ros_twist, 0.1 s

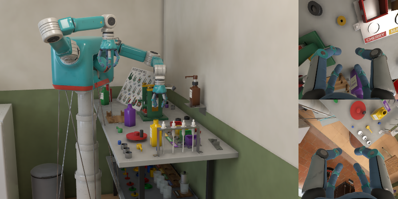R 305 -352 418, -1 0 -100, 48 -88 0, 41, tips 0 -27 124, 27 0 123, 0 27 123, -27 0 123. L 453 90 125, -1 -1 -100, 80 -60 0, 46, tips 0 30 123, 29 0 123, 0 -29 123, -29 0 123. Base. Camera 1047 -2141 646, -28 94 -21, 96 28 0

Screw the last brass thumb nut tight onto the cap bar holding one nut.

right_twist: {linear: {x: 0.000, y: 0.000, z: 0.000}, angular: {x: 0.00, y: 0.00, z: 0.00}}
right_gripper: {position: 0.041}
right_thumb: {thumb_x: 0.000, thumb_y: 0.000, thumb_z: 0.000}
right_index: {index_x: 0.000, index_y: 0.000, index_z: 0.000}
right_middle: {middle_x: 0.000, middle_y: 0.000, middle_z: 0.000}
right_ring: {ring_x: 0.000, ring_y: 0.000, ring_z: 0.000}
left_twist: {linear: {x: 0.112, y: 0.051, z: -0.115}, angular: {x: 0.00, y: 0.03, z: 1.71}}
left_gripper: {position: 0.046}
left_thumb: {thumb_x: 0.000, thumb_y: 0.000, thumb_z: 0.000}
left_index: {index_x: 0.000, index_y: 0.000, index_z: 0.000}
left_middle: {middle_x: 0.000, middle_y: 0.000, middle_z: 0.000}
left_ring: {ring_x: 0.000, ring_y: 0.000, ring_z: 0.000}
cmd_vel: {linear: {x: 0.000, y: 0.000}, angular: {z: 0.00}}
